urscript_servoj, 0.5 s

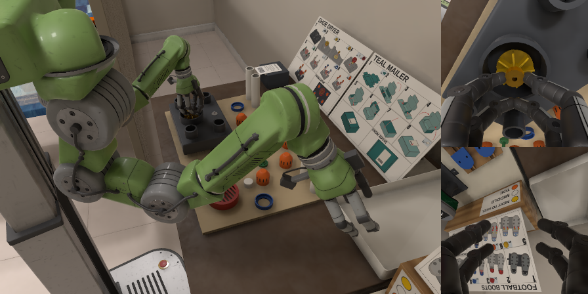R joints 39 -22 84 78 130 134 40, 448 -491 339, 44 -36 -82, 62 78 -1, 60, tips 18 -38 147, 18 38 147, -18 38 147, -18 -38 147. L joints 21 -19 57 77 70 -148 -110, 446 295 112, 8 -14 -99, 89 45 1, 18, tips 19 17 146, 18 -17 146, -18 -5 142, -18 5 142. Torso joints 701. Base. Camera 64 -731 839, 33 69 -65, 88 -47 -6
servoj([0.6751, -0.3821, 1.4718, 1.3583, 2.2745, 2.3339, 0.7037]) # right
rq_move(134) # right
set_thumb([0.018, -0.038, 0.147]) # right
set_index([0.018, 0.038, 0.147]) # right
set_middle([-0.018, 0.038, 0.147]) # right
set_ring([-0.018, -0.038, 0.147]) # right
servoj([0.3667, -0.3380, 0.9993, 1.3355, 1.2247, -2.5844, -1.9254]) # left
rq_move(219) # left
set_thumb([0.019, 0.017, 0.146]) # left
set_index([0.018, -0.017, 0.146]) # left
set_middle([-0.018, -0.005, 0.142]) # left
set_ring([-0.018, 0.005, 0.142]) # left
set_torso([0.701])
set_base([0.000, 0.000, 0.0000])

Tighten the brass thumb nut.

servoj([0.6760, -0.3834, 1.4376, 1.3865, 2.2844, 2.3203, 0.7126]) # right
rq_move(133) # right
servoj([0.3644, -0.3287, 1.0203, 1.2691, 1.2683, -2.6443, -2.2404]) # left
rq_move(249) # left
set_thumb([0.018, -0.017, 0.125]) # left
set_index([0.019, 0.029, 0.114]) # left
set_middle([-0.018, 0.029, 0.116]) # left
set_ring([-0.018, -0.029, 0.117]) # left
set_torso([0.708])
set_base([0.000, 0.000, 0.0001])
